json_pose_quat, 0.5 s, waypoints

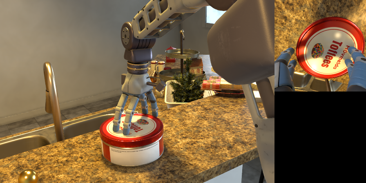R 756 10 83, 2 7 -100, -43 90 6, 126, tips 19 -75 145, 18 79 143, -18 76 145, -18 -75 145. Camera 29 419 477, 82 -47 -34, -51 -86 -5
{"arm": {"position": [0.756, 0.010, 0.083], "rotation": [0.018, -0.220, 0.975, 0.034], "gripper": 0.126, "thumb": [0.019, -0.075, 0.145], "index": [0.018, 0.079, 0.143], "middle": [-0.018, 0.076, 0.145], "ring": [-0.018, -0.075, 0.145]}}

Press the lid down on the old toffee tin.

{"arm": {"position": [0.747, 0.026, 0.087], "rotation": [0.021, -0.220, 0.975, 0.007], "thumb": [0.019, -0.087, 0.139], "index": [0.018, 0.087, 0.139], "middle": [-0.018, 0.087, 0.139], "ring": [-0.018, -0.086, 0.139]}}
